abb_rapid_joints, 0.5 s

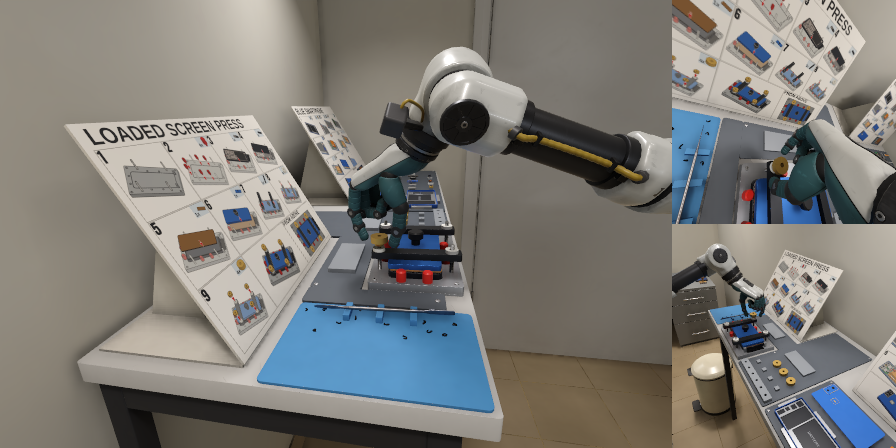R joints 57 2 60 -22 -82 34, 686 -314 64, -2 -3 -100, 78 -63 0, 23, tips 15 20 124, 15 73 125, 7 44 72, -10 40 62, -21 39 56. Torso joints 273. Base. Camera 719 171 240, 5 -95 -31, -100 -4 -6
MoveAbsJ [57.4,1.6,59.6,-22.5,-82.3,34.3], vmax, fine, tool0;
g_MoveTo 22.8;
Set_thumb [15.0,20.3,124.3];
Set_index [15.3,72.6,125.0];
Set_middle [6.6,43.6,71.6];
Set_ring [-9.5,40.5,61.6];
Set_little [-21.3,39.0,55.9];
Set_torso [273.0];
Set_base [0.0,0.0,0.0];

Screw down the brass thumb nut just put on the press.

MoveAbsJ [55.1,1.4,64.0,-22.0,-83.1,34.5], vmax, fine, tool0;
g_MoveTo 22.7;
Set_thumb [15.1,20.4,124.3];
Set_index [15.3,71.8,125.1];
Set_middle [6.6,43.2,73.2];
Set_ring [-9.5,40.4,65.4];
Set_little [-21.5,38.9,59.1];
